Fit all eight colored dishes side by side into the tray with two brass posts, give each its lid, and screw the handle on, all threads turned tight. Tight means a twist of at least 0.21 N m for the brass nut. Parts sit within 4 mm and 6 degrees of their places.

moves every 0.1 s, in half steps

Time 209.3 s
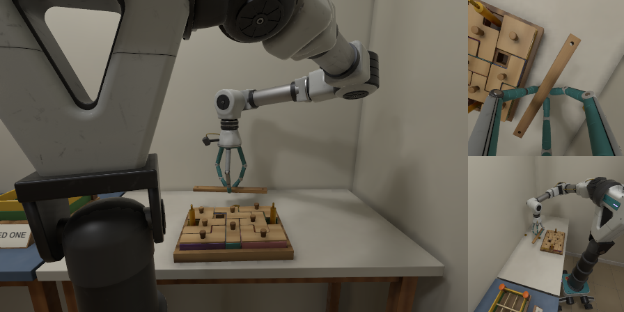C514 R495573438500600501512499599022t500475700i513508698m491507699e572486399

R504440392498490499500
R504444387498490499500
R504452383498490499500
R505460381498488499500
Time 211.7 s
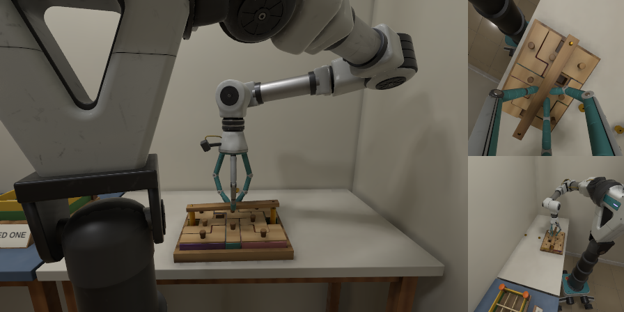C514 R497571400499600498499502600022t500475699i514507698m491507699e583481387

R497510496
R499496497
R498490499
hold
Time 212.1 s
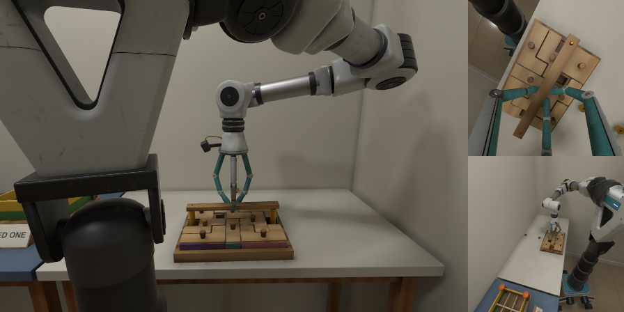C514 R497571400499600498499502600022t500475700i514507698m491507699e583481387

Rm502492499
hold
hold
Rt500506499i500498500m501495499
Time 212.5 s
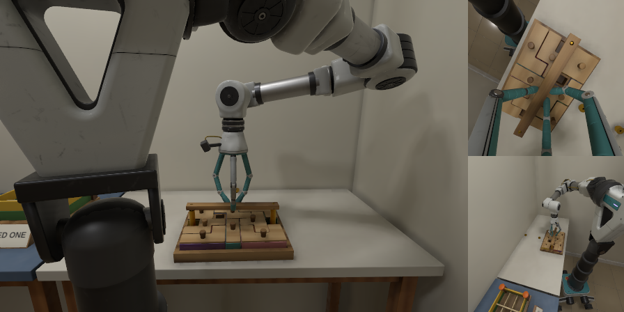C514 R497571400499600498499502600022t500475700i514507698m491507699e583481387

Rt500501500i500499500m500499500
Rt500499500i501500500m499500500
Rt500499500i502501500m498501500
Rt500499500m498501500
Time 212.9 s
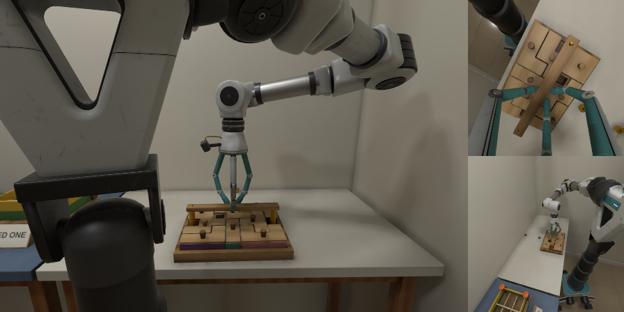C514 R497571400499600498499502600026t500473700i515508698m489509700e583481387

Rt500498500i503501500m497501500
Rt500493500i508505501m491504500
Ri509506501m486507500
Rt500498500i507505501
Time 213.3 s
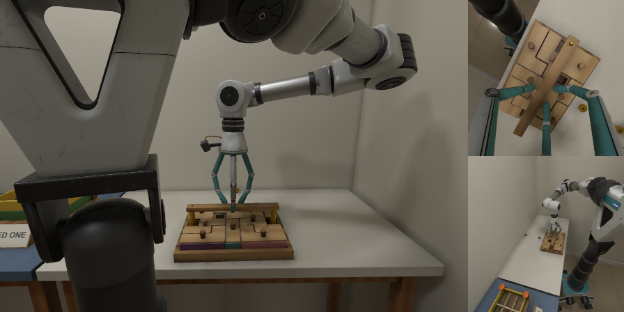C514 R497571400499600498499502600043t500466700i522513699m480513700e583481387

Rt500502500m494503500
R497490496t500503499i502501500
R498472499
R498458515t500501500
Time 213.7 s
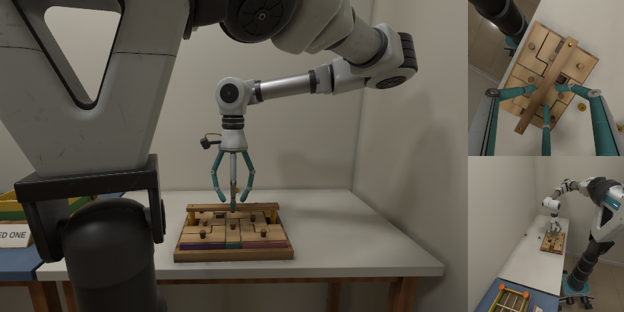C514 R497570400499600498499502600048t500469699i526515699m474516700e583480387

R503458557500496500500
R501476595503494499500
R503510612503492499500
R504538610503492499500
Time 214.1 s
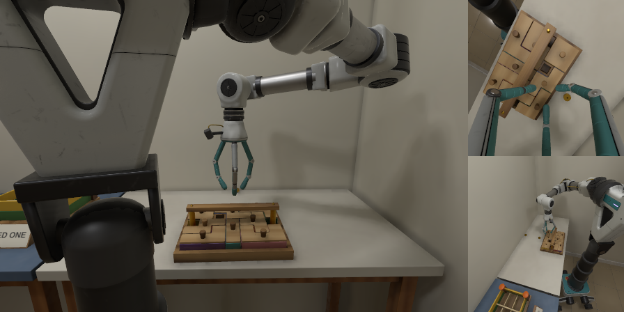C514 R498567417499600498496502600048t500469700i526515699m474516700e581480390

R504556603503492499500
R506564595504492497500
R503566584
R502560565503496499500
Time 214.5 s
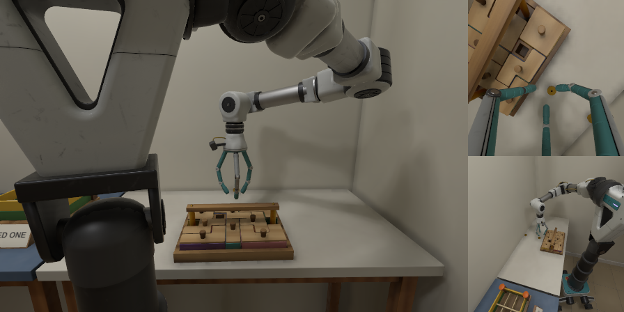C514 R499578434500600499491501600048t500469700i526515699m474516700e576486395

R500550537
R501536514503498499500
hold
hold
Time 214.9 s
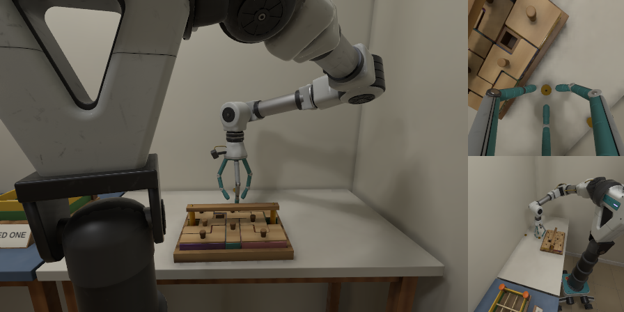C514 R499585438500600499490501600048t500469700i526515699m474516700e574489397

hold
hold
R497518496t500505500i496498500m504497500
R497538496
R497546496t500506500i496498500m505497500
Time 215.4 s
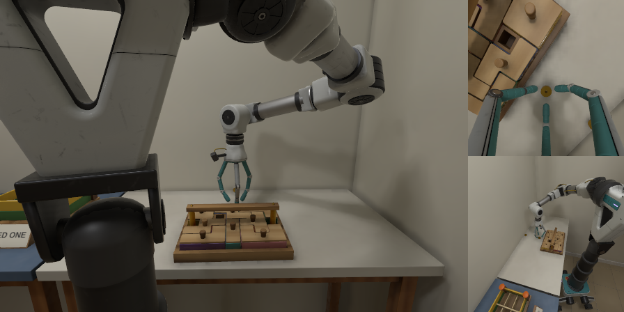C514 R499588438500600500490500600041t500473700i523514699m477514700e573490397

R498536499t500505500i496498500m505497500
Rt500505500i496498500m505497500
R499506497t500505500i496498500m505497500
Rt500505500i496498500m505497500
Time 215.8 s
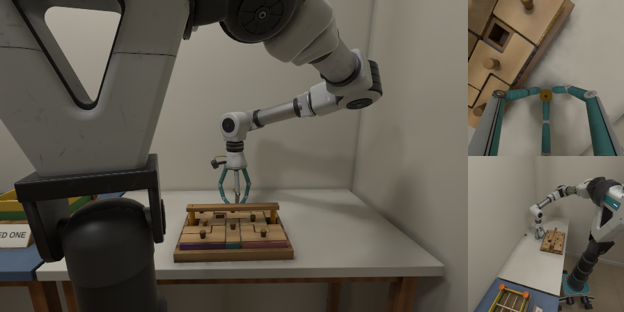C514 R499593438500600500490500600028t500480700i519511699m483510700e572492397

Rt500505500i496498500m505497500
Rt500501500i496497501m500499500
Rt500504498i496497498m506496497
Rt500510497i490494496m513492495
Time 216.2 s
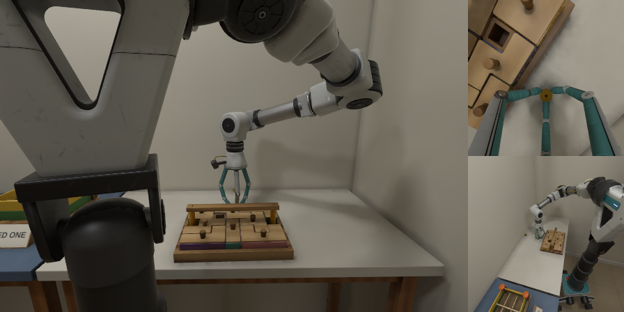C514 R499593438500600500490500600024t500482700i516509700m484509700e572492397

Rt500515495i484491493m519489492
Ri483491494
Rm518488493
hold
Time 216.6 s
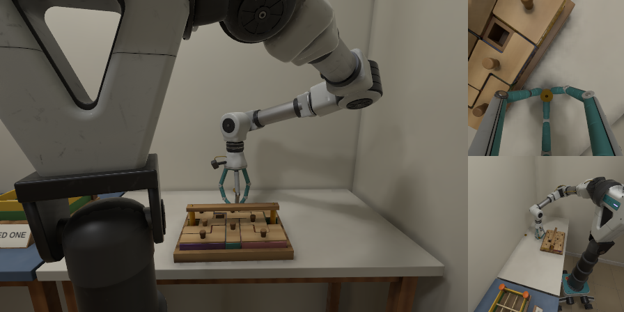C514 R499593438500600500490500600021t500484699i516509699m486509699e572492397

R497494496i483492494
R496478495500498500500
R493456492500494500500
R482432476500480500500
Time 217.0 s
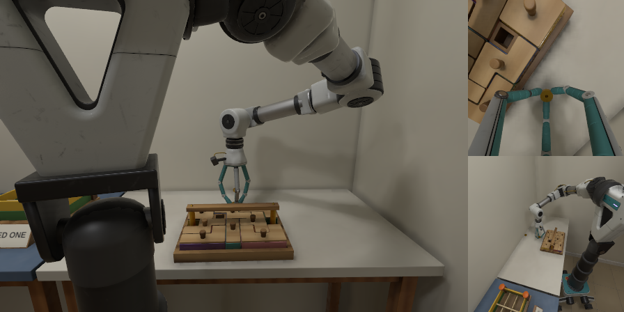C514 R498588437500600500488500599021t500484699i516509699m485509700e573491397

R466418455500466500500
R451414436500450500500e502472508
R442418424500440500500
R435426413500430500500
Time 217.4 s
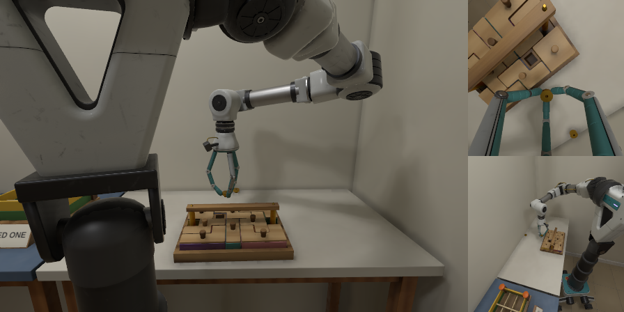C514 R490574426500600501458499591021t500484699i515509699m485509700e573487398

R428434404498424499500
R424442399498420499500
R420448397498418499500
R422466398500418500500
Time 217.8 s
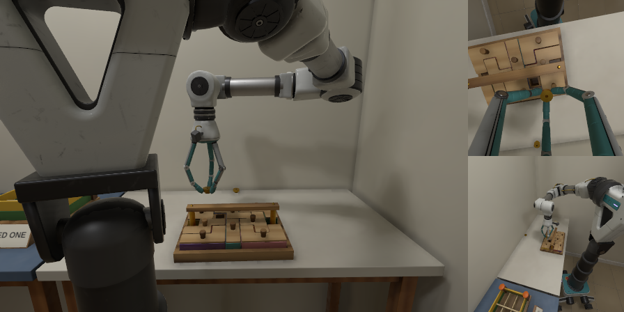C514 R476564409500600500419500559021t500484699i515509699m485509700e566488405

R428484404500424500500t500512496i483493494m518488493
R450506430498446499500
R472520461498470499500
R490518485
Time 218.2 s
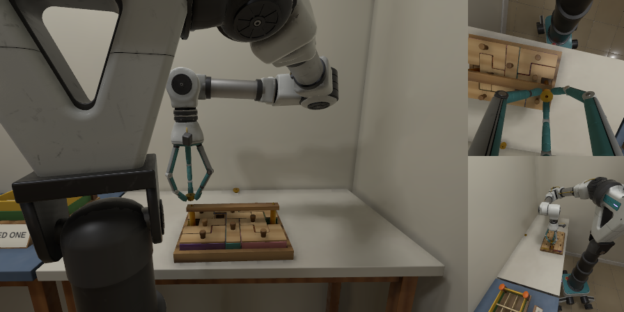C514 R468565398500600500405500531021t500484699i515510699m485509700e555493412

hold
R499502497
hold
hold
hold
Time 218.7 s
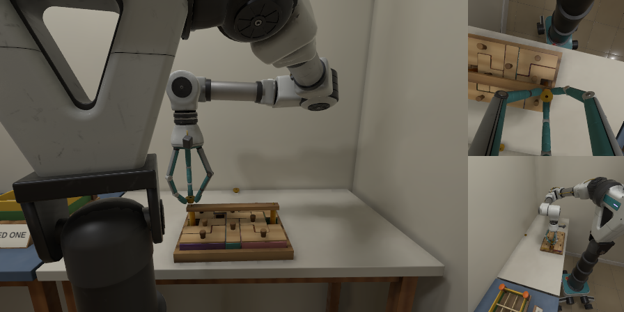C514 R468566397500600500405500530021t500484699i515510699m485509700e554494412

hold
R499500497
R502502497
R502504497
R500504496
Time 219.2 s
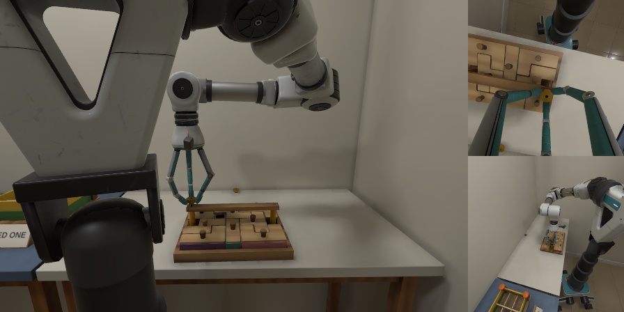C514 R468567397500600500405500531021t500484699i515510699m485509700e555494412

R499506497
R497506496
hold
R499500497
hold
Rm519489493
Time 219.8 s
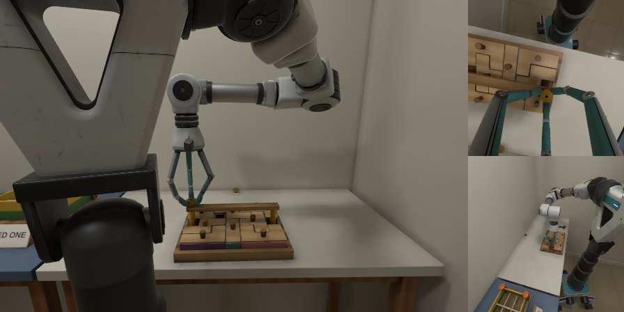C514 R468568397500600500405500531021t500484699i515510699m485509700e555495411

hold
R499500497500508500500t499513496i481491493m522488491
R497500496502544501500i480490492m523487490
R497500496502588501500t499514496
R497500496500618500500i479491492m522486491
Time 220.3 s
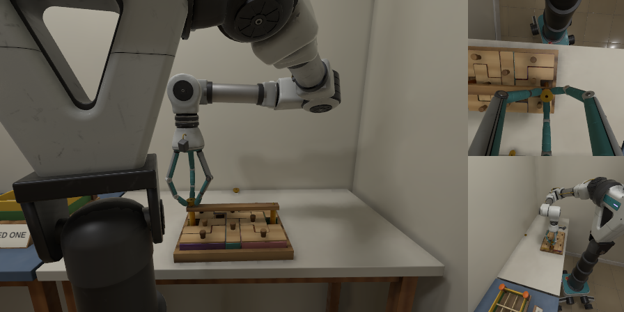C514 R468568397500600501415500552021t500484699i515509699m486510699e555496411

R497500496500628500500
R497500498500630500500
R497500498500630500500
R497500498500630500500
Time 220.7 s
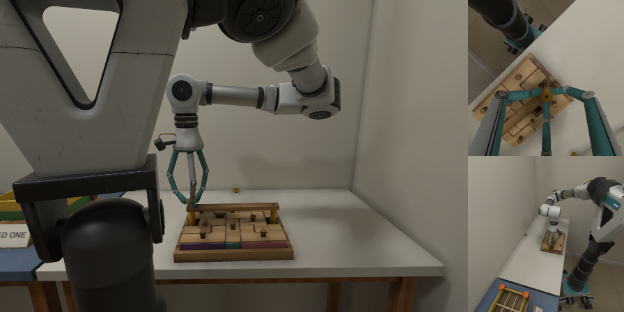C514 R468568397500600500478500598021t500484699i515509699m486510699e555500409

R497500498500630500500
R497500498502632501500
R497500498502632501500i478492492m521486491
R497500498502630501500
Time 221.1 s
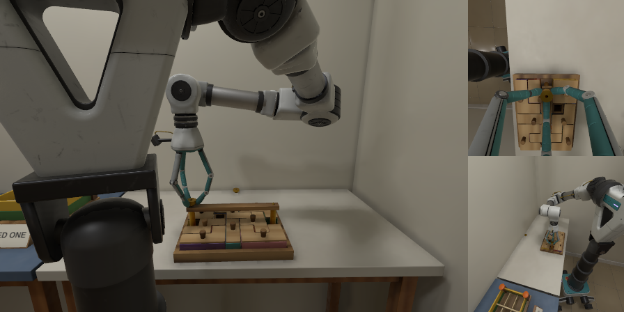C514 R468568397500600500556500583021t500484699i515509699m486509699e555505407

R497500501500630500500
R497500501500630500500
R498500499500630500500
R498500499502630501500
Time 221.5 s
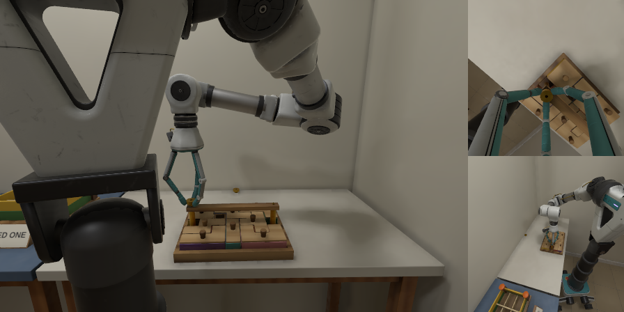C514 R468568397500600500599500516021t500484699i515510699m485509699e554510404

R500500500502630501500e507508488
R500500500500630500500e508500493
R500500500500632500500e507498495
R500500500500632500500e510496494
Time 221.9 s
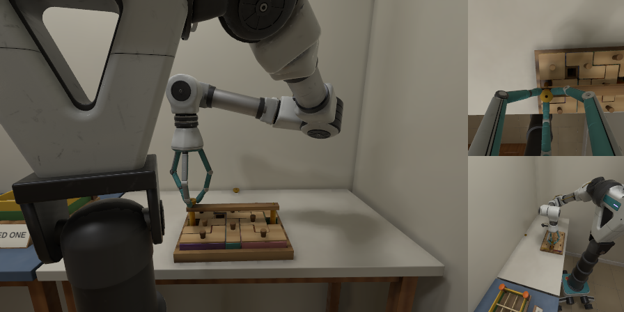C514 R468568398500600500580500439021t500484699i515510699m485509699e554512402

R501500498500630500500
R501500498500630500500e509492496
R499500497501630498500
R499500497501630498500e506492501
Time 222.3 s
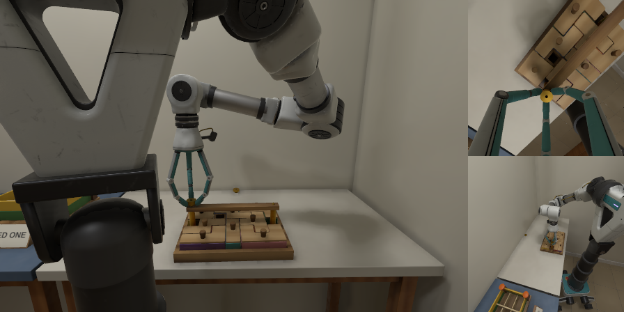C514 R468568398500600500510500401021t500485699i514510699m485509699e555512402

R499500497500630500500e509496496
R500500496500630500500e510496494
R500500496500630500500e509496496
R499500497500630500500
